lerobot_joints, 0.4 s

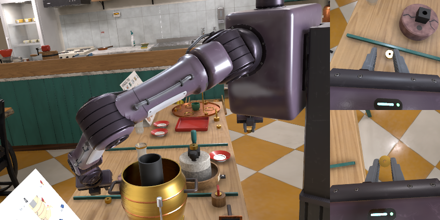R joints 30 86 -75 123 -53 -56 2, 300 -432 87, 22 -45 -87, -90 -45 0, 24. L joints 59 61 -97 84 -15 11 -119, 563 253 78, 46 -53 -71, -75 -66 0, 34. Torso joints 817. Base. Camera -251 868 651, 59 -75 -30, -80 -60 -10
{"right_j1.pos": 29.7, "right_j2.pos": 85.5, "right_j3.pos": -74.8, "right_j4.pos": 122.8, "right_j5.pos": -52.9, "right_j6.pos": -56.2, "right_j7.pos": 1.8, "right_grip.pos": 22, "left_j1.pos": 59.0, "left_j2.pos": 61.1, "left_j3.pos": -96.6, "left_j4.pos": 83.5, "left_j5.pos": -15.3, "left_j6.pos": 11.4, "left_j7.pos": -118.5, "left_grip.pos": 31, "t1.pos": 817.0, "forward.pos": 0.0, "left.pos": 0.0, "turn_left.pos": 0.0}

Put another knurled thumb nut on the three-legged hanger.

{"right_j1.pos": 29.7, "right_j2.pos": 85.5, "right_j3.pos": -74.8, "right_j4.pos": 122.8, "right_j5.pos": -52.8, "right_j6.pos": -56.2, "right_j7.pos": 1.7, "right_grip.pos": 13, "left_j1.pos": 58.4, "left_j2.pos": 59.2, "left_j3.pos": -99.8, "left_j4.pos": 78.1, "left_j5.pos": -16.1, "left_j6.pos": 21.1, "left_j7.pos": -127.5, "left_grip.pos": 31, "t1.pos": 817.0, "forward.pos": 0.0, "left.pos": 0.0, "turn_left.pos": 0.0}
